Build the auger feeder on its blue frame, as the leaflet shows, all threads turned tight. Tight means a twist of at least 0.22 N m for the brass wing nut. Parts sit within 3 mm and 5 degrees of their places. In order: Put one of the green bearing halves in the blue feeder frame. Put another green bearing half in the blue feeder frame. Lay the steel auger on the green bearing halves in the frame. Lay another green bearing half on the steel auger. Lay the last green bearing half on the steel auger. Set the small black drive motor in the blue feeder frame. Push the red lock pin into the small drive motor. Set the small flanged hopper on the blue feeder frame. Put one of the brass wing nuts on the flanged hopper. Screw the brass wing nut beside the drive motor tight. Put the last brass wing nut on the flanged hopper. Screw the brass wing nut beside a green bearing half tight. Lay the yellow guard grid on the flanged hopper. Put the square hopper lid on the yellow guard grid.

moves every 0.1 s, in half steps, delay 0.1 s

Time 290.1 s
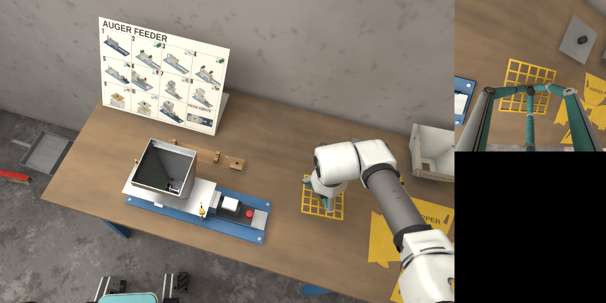C563 R576712325524596512589482458015t500487699i512508699m488507699e566602237

R353412502497444508500e502496478
R355412502497444506500e501502486
R355412502497444506500
R355412502499444506500m514492494
R353414502499444504500
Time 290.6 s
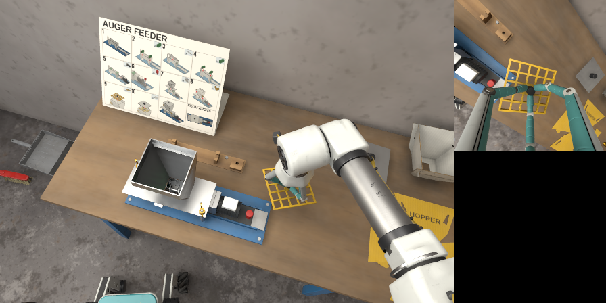C563 R548695327515597517599485495015t500487699i512508699m488507699e566601233

R353414502501446504500
R353414502502446502500
R355414502502446502500
R353416502504444503500
R351426502506442503500
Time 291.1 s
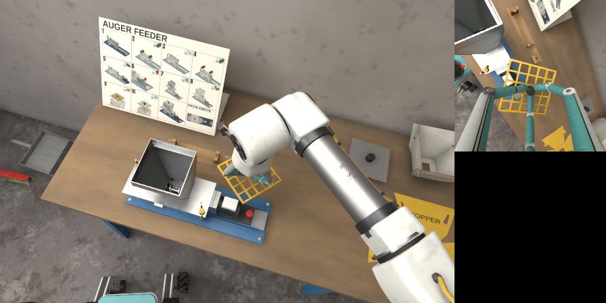C563 R519679328506597522594487531015t500487699i512508699m488507699e566601239

R345442503506440501500
R341462502508440501500
R337480503508438499500
R343492502510440500500e475498605
R353502502510444500500e472494601
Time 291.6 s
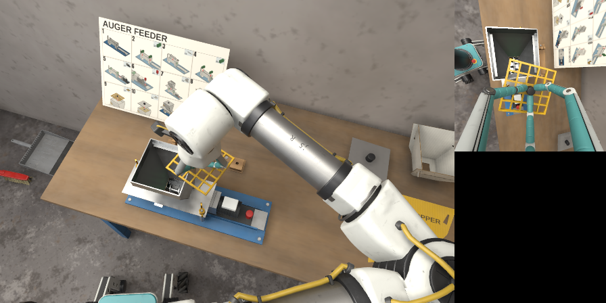C563 R488670330496596527574485566015t500487699i512508699m488507699e563602257

R382512499510456500500e474494577
R417522499508470499500e483502552
R452518497504482501500e492506523
hold
hold
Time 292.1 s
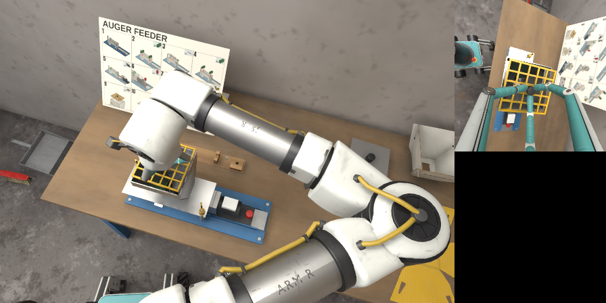C563 R468673330489595530555481581015t500487699i512508699m488507699e558602274

hold
R496498497
Ri486490494m515493495
hold
hold
R498498498
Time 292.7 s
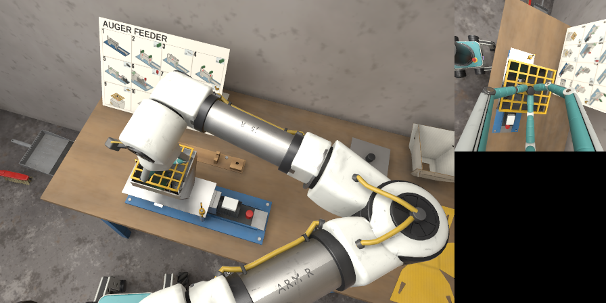C563 R468673330488595530555481582015t500487699i513507699m488507699e558602275

hold
hold
R498506500496502497500
R496512499492504497500i485492494m514492494
R496520501491504494500
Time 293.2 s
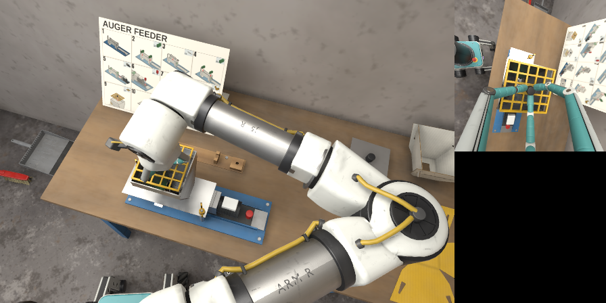C563 R468674330489595529555482581015t500487699i513507699m488507699e557602275

R496522501
R498522500496502497500
R499520496
R497514495
hold
